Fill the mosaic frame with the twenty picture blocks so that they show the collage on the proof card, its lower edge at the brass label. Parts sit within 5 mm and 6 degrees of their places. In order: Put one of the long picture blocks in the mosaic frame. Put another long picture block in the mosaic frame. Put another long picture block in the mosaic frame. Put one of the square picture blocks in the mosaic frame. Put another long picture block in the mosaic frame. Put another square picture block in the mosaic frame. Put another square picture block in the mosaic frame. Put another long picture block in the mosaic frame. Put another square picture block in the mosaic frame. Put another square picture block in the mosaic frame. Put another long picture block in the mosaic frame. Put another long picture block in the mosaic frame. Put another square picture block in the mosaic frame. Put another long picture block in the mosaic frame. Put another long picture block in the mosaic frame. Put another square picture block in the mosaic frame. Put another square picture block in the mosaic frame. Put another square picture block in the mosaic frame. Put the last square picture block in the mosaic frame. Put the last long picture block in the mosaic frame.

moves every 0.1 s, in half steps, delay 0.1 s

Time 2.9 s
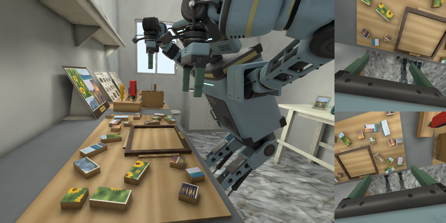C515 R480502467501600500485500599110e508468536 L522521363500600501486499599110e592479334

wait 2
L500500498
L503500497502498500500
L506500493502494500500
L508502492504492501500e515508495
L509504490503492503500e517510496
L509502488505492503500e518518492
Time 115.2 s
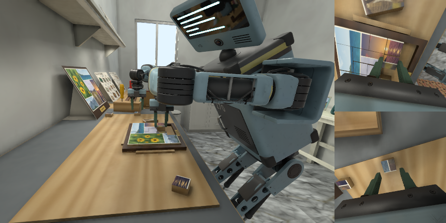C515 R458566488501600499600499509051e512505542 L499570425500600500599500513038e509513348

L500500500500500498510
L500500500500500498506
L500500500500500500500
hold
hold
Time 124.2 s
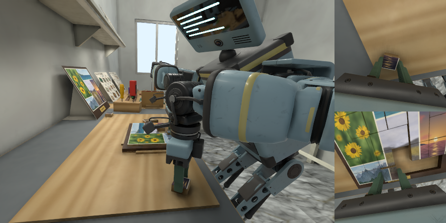C515 R511570406501600500486500599038e491504480 L515573331501600500536500593038e573516280

R498500500
hold
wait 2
R500500500498500500510
R500500500498500500506
hold
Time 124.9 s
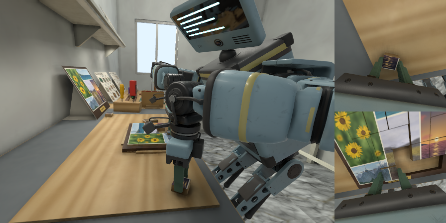C515 R511570405501600500486501599045e491504480 L515573331501600500536500593038e573516280

hold
hold
hold
R500488500 L500490500
R498476501500502500507 L500478500
R483470512500508500500 L501468504
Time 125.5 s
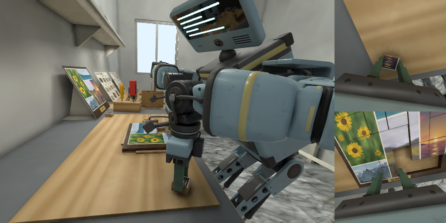C515 R511568405501600499486501599046e491504480 L515572331501600500536500593038e573515280

R463470528500518500500 L501464515500498500500
R430480551500534500500 L497468538500494500500
R405490570500548500500e504494579 L493476564500492500500
R393496580500552500500e508494580 L490484594500488500500
R393496580502552500500 L491490619500484500500
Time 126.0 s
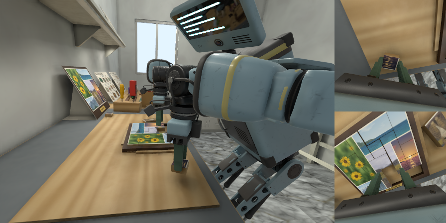C515 R494563418501600499515501599051e492501493 L514564341501600499532500595038e567513282

R393498580502554500500 L492496630502482500500e385484559
R393500580500554500500 L492498630502482500500e387484572
R392500582500552500500 L490496629502482500500e390488583
R395502580500552500500 L490498629502482500500e395490597
R395504580502552500500 L492500630500482500500e403490605
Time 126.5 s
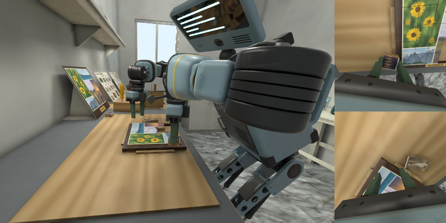C515 R465562439501600499560500580051e494502509 L512563375501600499516500599038e537509299

R393502580501552502500 L492500630500482500500e414492611
R393502578500552502500 L490500629502484500500e428494615
R393506578500554500500 L493504628502484500500e440498617
R398506575502552500500 L492506623501482502500e452500616
R403506572501548502500 L491506619501482502500e465496615
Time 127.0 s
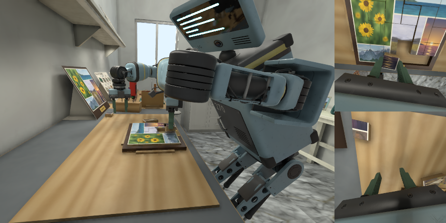C515 R437564460502600499591499541051e495505512 L510563410501600499500501600038e515507329

R414506562501542502500 L492506603502486500500
R426508551500534502500 L494506585500490500500
R447508535500526502500 L496506563502492500500
R464504522501518502500 L496504542502494500500
R479502510502510500500 L496502524502496500500
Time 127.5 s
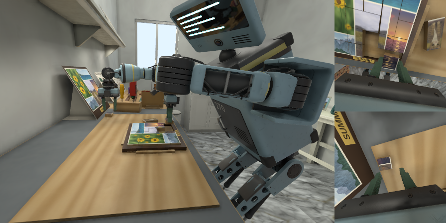C515 R418566474501600498600499509051e491509499 L509565433501600499489501599038e509507355

R489500504 L497502512
hold
hold
hold
hold
hold
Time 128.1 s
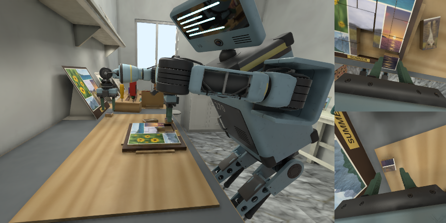C515 R415566475501600499600499507051e490511492 L508565435501600500487500599038e508508358

R498512510500502500500 L500504500
R496524518 L498510500
R498532516 L498514500
R498528510 L498514500
R499520506 L498510500
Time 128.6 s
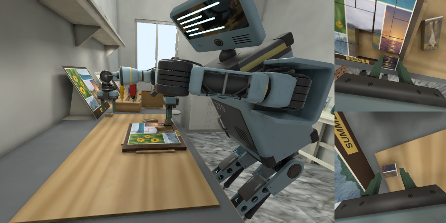C515 R415571478501600499600499506051e490513492 L508567435501600500488500599038e508509358

R500512502500500500482 L494506499
R500506500 L494510499
L498518500
L499518504
L501514506
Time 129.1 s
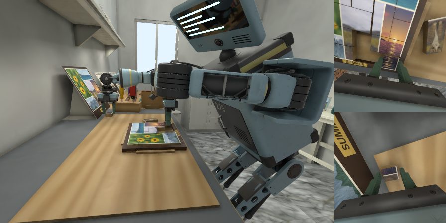C515 R415573479501600499600499506051e490515492 L507571435501600500488500599038e508511358

L501508504500498500500
hold
R500500500500500500491
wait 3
L500502502500500500510
L500502502500500500506
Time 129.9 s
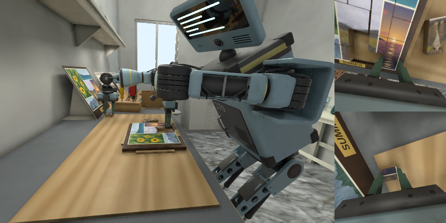C515 R415573479501600499600499506038e490515492 L507572436501600500487500599038e508512359

L500500500
hold
hold
hold
R500488500 L500488500
R500476500 L499474498500500500540
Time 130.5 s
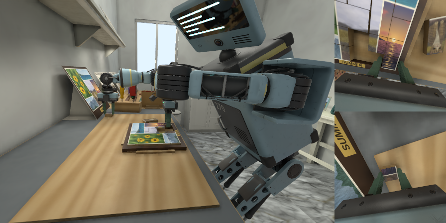C515 R415573479501600499600499506038e490515492 L507572436501600500487500599044e508512359

R505466497 L494458482500500500540e503472480
R512464493 L489450460498500500540e505468462
R526470486 L482446436500500500540e509466443
R540480477 L478446421500502500531e514472423
R555486468 L475450414e516476422
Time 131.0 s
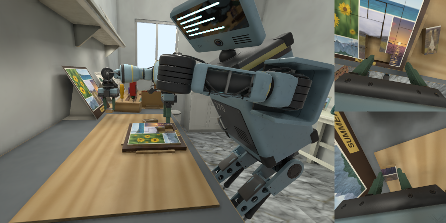C515 R418565477501600499600499506038e491509499 L505561428501600500487500599093e509506351

R571492459500498500500 L477456416
R580492455 L476456418
R590496447498498500500 L474452410
R603496438499496498500 L471448397
R615496432e514480526 L469448388
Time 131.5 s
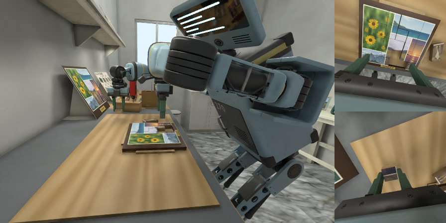C515 R437563466500600499600500507038e496504516 L498549405500600500487500599110e516501330

R617498431500498498500e511476515 L467450385
R617498431500498500500 L471454397
R616502433500496498500 L477466414
R615502432499496498500 L482476438
R615504430 L487484460
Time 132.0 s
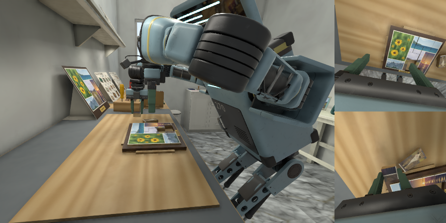C515 R468562449500600500600500510038e498500519 L490536378500600500488500599110e527498312

R617504431498498500500e488484456 L493492478
R617506431500496500500 L496498489e508492494
R605506438 L499500494e505496495
R586506448 Le503500497
R562506463499498498500
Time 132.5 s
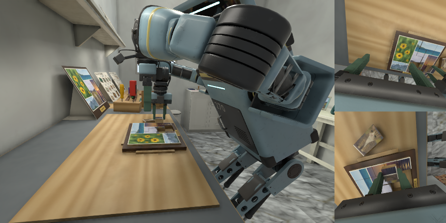C515 R498563431500600500599500512038e495496508 L488534371500600500487501599110e530497309

R541504475 L498500501
R524502485
R512502493
R505502497
hold
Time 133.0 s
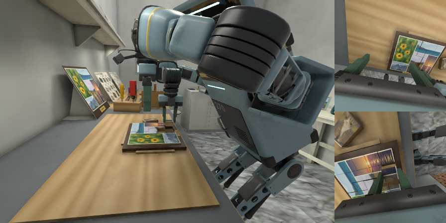C515 R509564425500600499599500513038e494496500 L488534371501600499487501599110e529497309

hold
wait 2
R500504500
R500510500
R500514500
R500514500500498500500
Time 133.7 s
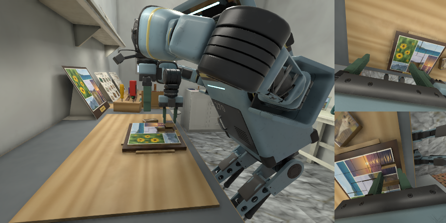C515 R509565425501600499599500513038e493496500 L488534371501600499487501599110e529498309

R496510499
R494506499
R494508499
R498514500
R499514504
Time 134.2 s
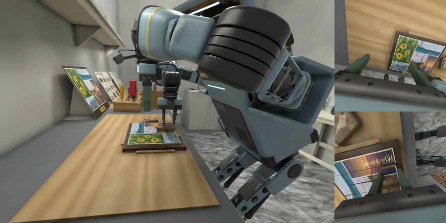C515 R508568425501600499599499514038e493498500 L488534371500600499487501599110e529498309

R498508508 L500500500
R499502506
hold
hold
R500502502500500500510
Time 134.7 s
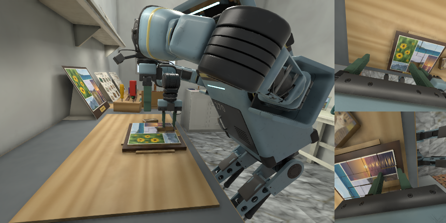C515 R508570426501600499599500514038e493499500 L488534371501600499487501599110e529498309

R500502502500500500506
hold
R498502500
hold
hold
R500490500
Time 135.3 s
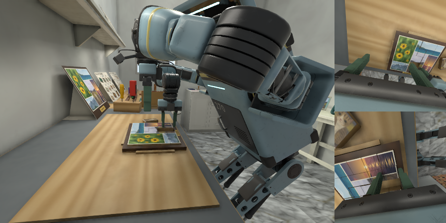C515 R508570426500600499599500514044e493499501 L488534371500600499487501599110e529498309

R498478501500504500507
R487468511500516500500
R471466526500534500500
R448476547500560500500e518482556
R431488566500582498500e523490569
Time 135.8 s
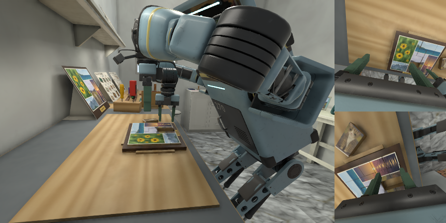C515 R504563430500600499600500496051e494496505 L488534371500600499487501599110e529498309

R423500574500592498500e524500571
R423506574500592500500e524504563
R434508563502578500500
R447510551502562500500
R463510534500544500500
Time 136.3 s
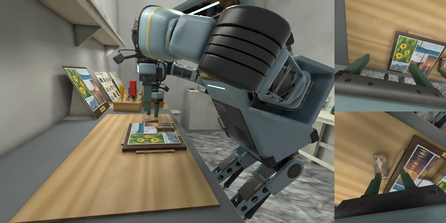C515 R485564448501600500568499427051e500496522 L488534371500600499487501599110e529497309

R476508523500528500500
R487506511501514502500
R495504505501506502500
R498500501500502500500
R500500500
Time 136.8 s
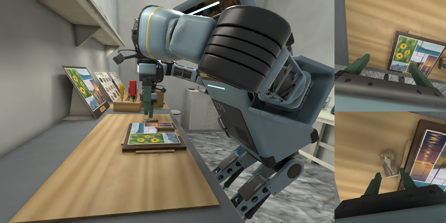C515 R480566452500600500552500415051e502497525 L488534371501600499487501599110e529497309

hold
hold
hold
R509510504
R516522510
R514528510
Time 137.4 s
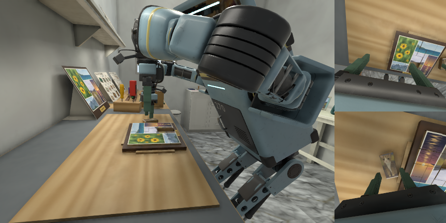C515 R481567453501600500552499415051e502498526 L488534371501600499487501599110e529497309

R509528506
R506522501
R502512500
R500504500
hold
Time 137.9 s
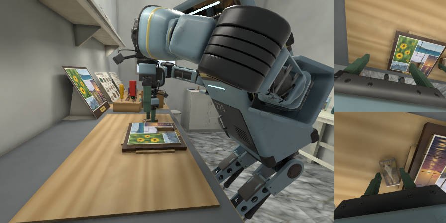C515 R483572454501600500552499415051e502501527 L488534371501600499487501599110e529497309

R500500500500500500482
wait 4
R500500500500500500492
hold
hold
R500488500
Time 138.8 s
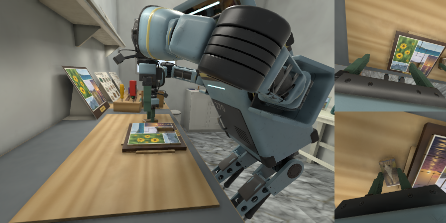C515 R483573454501600500552499415038e502501527 L488534371501600499487501599110e529497309

R500476500
R500466498500496500500e506476501
R503466495500490500500
R508468485500474500500
R514476477500454500500
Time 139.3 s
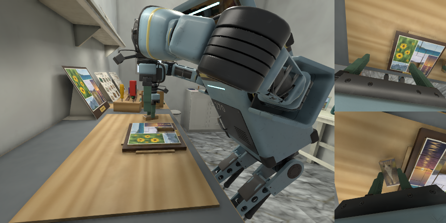C515 R483566453500600500557499418038e503497527 L488534371501600499487501599110e529498309

R519484463500430500500
R525492455500412500500
R528494451500404500500e482498463
R528496451500404500500e482498461
R528496451500404500500e482502455
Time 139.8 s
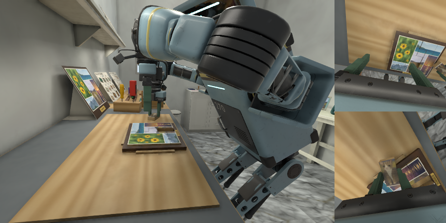C515 R489562443500600500597500477038e499496520 L488534371501600499487501599110e529497309

R528500451500404500500e482504453
R526500451498404500500e484504453
R526500451498404500500
R528502451500402500500
R528502451500402500500
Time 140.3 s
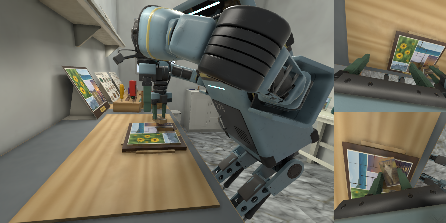C515 R497562429501600499578500562038e495497508 L488534371501600499487501599110e529497309

R528504451500404500500e489506450
R526506453500406500500
R522506458500418500500
R518506467500434500500
R513506478500454500500
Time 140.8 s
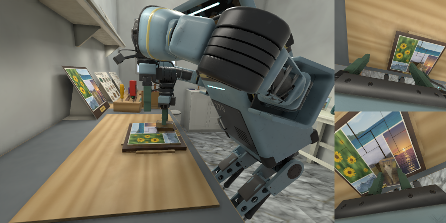C515 R504563417501600500507500600038e492500494 L488534371501600499487501599110e529498309

R510504486500472500500
R504502493500484500500
R501500496500492500500
hold
hold
